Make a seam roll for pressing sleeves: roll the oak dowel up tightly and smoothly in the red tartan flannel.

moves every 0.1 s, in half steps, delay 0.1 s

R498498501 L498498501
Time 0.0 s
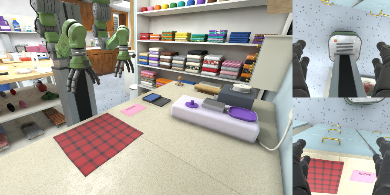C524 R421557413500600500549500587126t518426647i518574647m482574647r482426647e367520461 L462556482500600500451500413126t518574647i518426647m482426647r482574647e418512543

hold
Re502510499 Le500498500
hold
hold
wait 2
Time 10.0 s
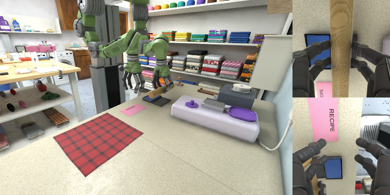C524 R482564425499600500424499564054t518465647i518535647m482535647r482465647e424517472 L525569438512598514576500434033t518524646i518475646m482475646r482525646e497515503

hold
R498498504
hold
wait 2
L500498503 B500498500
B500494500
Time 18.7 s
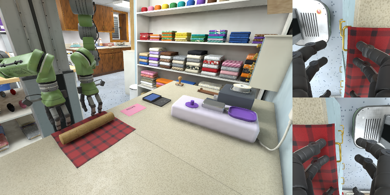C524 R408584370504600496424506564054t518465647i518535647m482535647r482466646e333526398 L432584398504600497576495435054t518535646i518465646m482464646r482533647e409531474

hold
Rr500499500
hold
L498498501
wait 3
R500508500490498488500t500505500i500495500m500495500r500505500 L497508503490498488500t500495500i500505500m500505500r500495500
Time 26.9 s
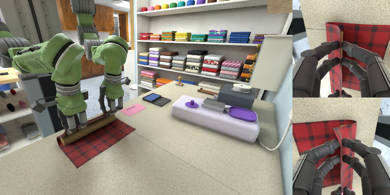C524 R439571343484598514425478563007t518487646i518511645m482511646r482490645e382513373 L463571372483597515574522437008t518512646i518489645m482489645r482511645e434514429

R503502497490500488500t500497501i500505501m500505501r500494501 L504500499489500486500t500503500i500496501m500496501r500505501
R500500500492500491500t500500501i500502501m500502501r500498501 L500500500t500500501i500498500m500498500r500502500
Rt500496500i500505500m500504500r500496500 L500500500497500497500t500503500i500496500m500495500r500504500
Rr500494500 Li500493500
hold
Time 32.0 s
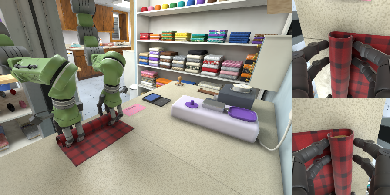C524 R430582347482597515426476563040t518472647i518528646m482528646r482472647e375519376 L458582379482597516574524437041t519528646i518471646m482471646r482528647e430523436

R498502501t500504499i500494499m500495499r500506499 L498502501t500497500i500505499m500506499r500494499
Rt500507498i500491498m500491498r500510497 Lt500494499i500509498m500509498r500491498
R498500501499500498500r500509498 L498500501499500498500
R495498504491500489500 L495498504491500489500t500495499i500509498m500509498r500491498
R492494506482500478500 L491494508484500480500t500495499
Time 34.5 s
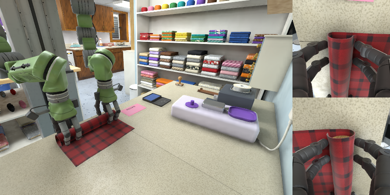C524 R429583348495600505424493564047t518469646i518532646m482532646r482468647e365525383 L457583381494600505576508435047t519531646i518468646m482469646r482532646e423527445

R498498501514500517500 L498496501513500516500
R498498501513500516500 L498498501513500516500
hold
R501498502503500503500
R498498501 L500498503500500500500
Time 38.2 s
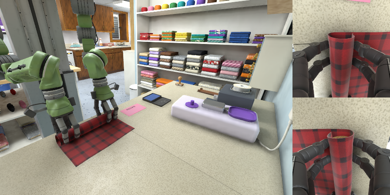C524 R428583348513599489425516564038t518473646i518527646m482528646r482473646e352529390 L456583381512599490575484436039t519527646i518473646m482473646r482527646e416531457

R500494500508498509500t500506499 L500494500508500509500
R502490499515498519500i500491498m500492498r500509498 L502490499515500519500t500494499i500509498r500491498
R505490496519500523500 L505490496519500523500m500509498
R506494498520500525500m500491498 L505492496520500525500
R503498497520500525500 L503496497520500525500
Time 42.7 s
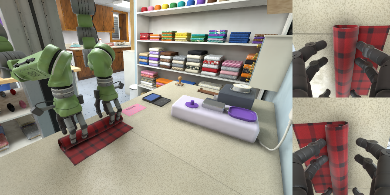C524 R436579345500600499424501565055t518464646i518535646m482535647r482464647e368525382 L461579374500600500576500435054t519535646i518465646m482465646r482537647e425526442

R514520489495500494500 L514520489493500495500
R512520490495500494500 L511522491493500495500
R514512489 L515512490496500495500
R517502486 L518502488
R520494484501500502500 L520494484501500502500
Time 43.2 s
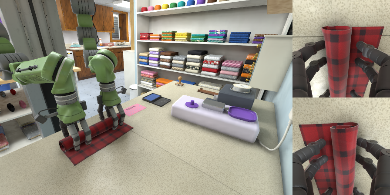C524 R440583342504600497424505565055t518464646i518535646m482535647r482464647e370526380 L465583370504600497576495435054t519535646i518465646m482465646r482536647e426526440

R522488482503500503500 L522488482503500503500
R523480481504500505500 L523480481504500505500
R522478482504500505500 L522478482504500505500
R522476482 L520476484503500503500
R520478484 L520478484
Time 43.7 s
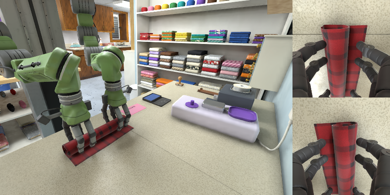C524 R446579337500600500424500565055t518464646i518536646m482536647r482464647e379521375 L471579365500600500576500435055t519535646i518465646m482465646r482536647e432521432

R522480482500500500500 L522482482
R523484481 L523486481
R523488481 L523488481
R522492482 L522492482
R516494487 L516496487
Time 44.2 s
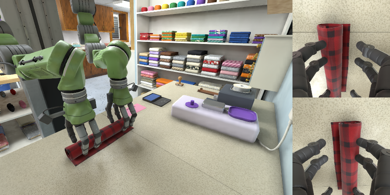C524 R453575331500600500424500565055t518464646i518536646m482536647r482464647e386517370 L477575360499600501576501435055t519535646i518464646m482464646r482536647e437517426

R509498492 L509496492r500499500
L503500497
hold
R498500501 Li500501501
Lm500501501
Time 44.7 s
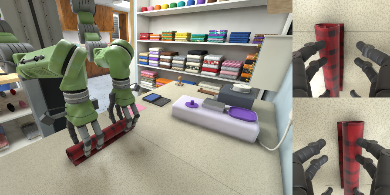C524 R454575330500600500424500565055t518464646i518536646m482536647r482464647e387516369 L478575359500600501576501435055t519535646i518464647m482464646r482536647e438515424

R500500500 L501500502
R505500496m500499499 L503500497
R509500492499498498500 L506500495499498498500
R514498489 L512500490497498497500
R519498482497500497500 L519500485i500501500m500501500
R524500478495500494500 L523502481496500495500
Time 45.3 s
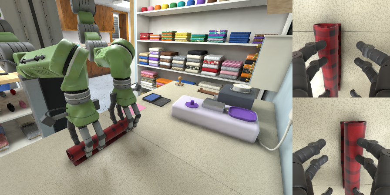C524 R456574328500600500424501565056t518464646i518536646m482536646r482464647e390515367 L481574357501600500576499435055t519535646i518464647m482464647r482536647e440513422

R525502477495500494500 L526506479495500494500
R525504480495500494500i500499501m500499501 L525506480495500494500
R522506482495500494500 L522508482495500494500i500499500
R516506487m500500501 L514508489m500499500
R509504492i500502501m500501501 L508506494i500498500m500498500
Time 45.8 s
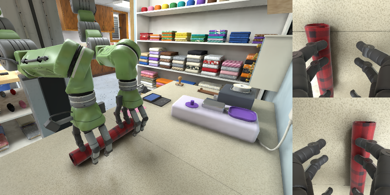C524 R463575322505600496424506565053t518464646i518534646m482534646r482464647e394513365 L488575351504600497576494435053t519535646i518466647m482467647r482536647e443511418

R503502497m500502501
Li500497500m500497500
Ri500503500m500502500 Lm500497500
L498498501m500497500
Li500498500m500497500
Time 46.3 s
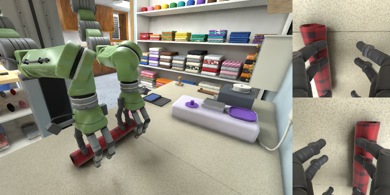C524 R464575321505600496424507565054t518464646i518534647m482535647r482464647e395512364 L488575350505600496576494435054t519535646i518465646m482465646r482536647e443511418

hold
hold
R497500503
R497498503i500503500 L498496501
R498496501m500501500 L500494500
R500492500 L501490502i500500501m500499501
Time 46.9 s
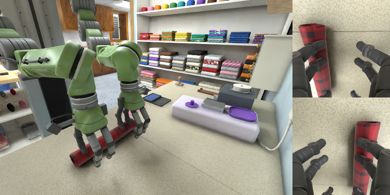C524 R464575321505600496424507565056t518464646i518536647m482536647r482464647e395512364 L489575350505600496576494435055t519535646i518464646m482464646r482536647e443510418

R500476500 L501476502i500501500m500500501
R497458503i500499500m500499500 L498458504m500501500
R478438508 L489440522m500502500
R456430515i500498500 L479430540
R432440524 L465442564
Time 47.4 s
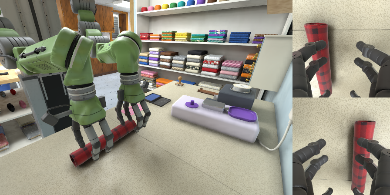C524 R462565322506600495424507565056t518464646i518537647m482536647r482464647e391511366 L488565352505600496576493435055t519535646i518464647m482464647r482536647e441511421

R414458531 L456458579500500500500
R407468531 L453468585t500500501
R413470529 L454470580
R431476522 L466476566
R451484516e464488519 L476484547e489502519
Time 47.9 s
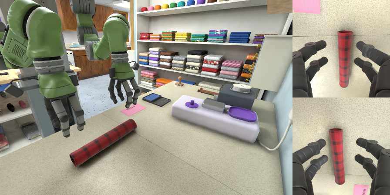C524 R441555329506600495424508565056t518464646i518536647m482535647r482464647e374515374 L477555372506600495576492435055t519535647i518464646m482465647r482536647e432516437

R475492507 L489492524
L496500508
R498502501
hold
R497498503
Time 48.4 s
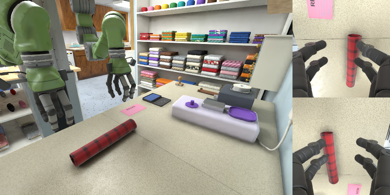C524 R436554331505600495424507565056t518464646i518536647m482535647r482464647e372513376 L475554376505600496576493435055t519535647i518464646m482465647r482536647e431517439

hold
hold
hold
hold
hold
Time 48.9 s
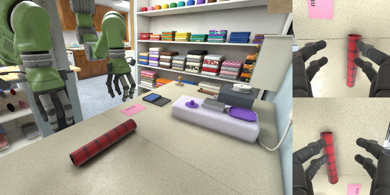C524 R436553331505600495424507565056t518464646i518536647m482535647r482464647e372513376 L475553376505600496576493435055t519535647i518464646m482465647r482536647e431517439

hold
hold
hold
hold
hold
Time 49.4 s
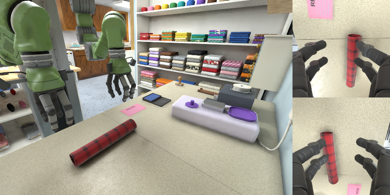C524 R436553331505600495424507565056t518464646i518536647m482535647r482464647e372513376 L475553376505600496576493435055t519535647i518464646m482465647r482536647e431517439

hold
hold
hold
hold
hold
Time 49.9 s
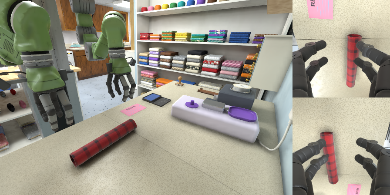C524 R436553331505600495424507565056t518464646i518536647m482535647r482464647e372513376 L475553376505600496576493435055t519535647i518464646m482465647r482536647e431517439

done
